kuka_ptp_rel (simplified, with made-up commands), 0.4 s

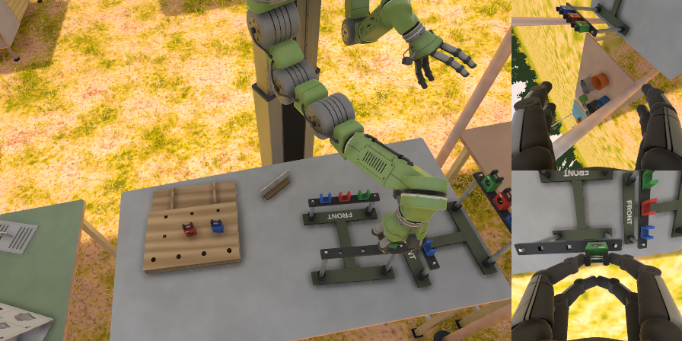R joints 7 40 42 24 51 -135 -13, 659 -269 290, 0 1 -100, 55 83 1, 28, tips 18 -22 146, 18 23 146, -18 5 141, -18 -6 141. L joints -25 -59 72 126 106 120 152, 406 196 413, 73 26 -63, -66 3 -75, 126, tips 18 74 147, 18 -74 147, -18 -74 147, -18 74 147. Torso joints 839. Base. Camera 784 -699 1139, -51 28 -81, 58 81 -9

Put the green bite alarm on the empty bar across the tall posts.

R: PTP_REL {A1 0.00, A2 1.57, A3 -4.06, A4 -0.19, A5 -2.07, A6 3.03, A7 -2.04}
R: GRIP(12.9)
L: PTP_REL {A1 0.13, A2 0.39, A3 0.31, A4 -0.70, A5 0.04, A6 0.09, A7 -0.18}
